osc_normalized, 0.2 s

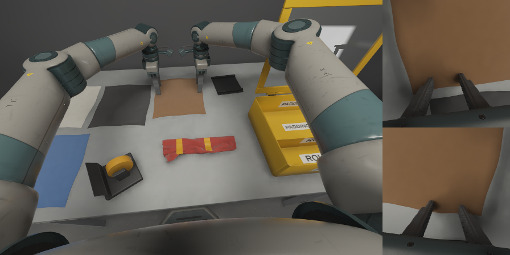R 767 -112 864, 0 0 -100, 100 -1 0, 59. L 768 103 864, 0 0 -100, -100 0 0, 58. Base. Head -6 54. Camera 130 -7 1386, 57 -6 -82, -10 -100 0

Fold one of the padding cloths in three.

[-0.020, 0.000, -0.002, 0.000, 0.000, 0.000, 0.21, -0.018, 0.003, -0.001, 0.000, 0.000, 0.000, 0.17, 0.000, 0.000, 0.000, 0.000, 0.000]
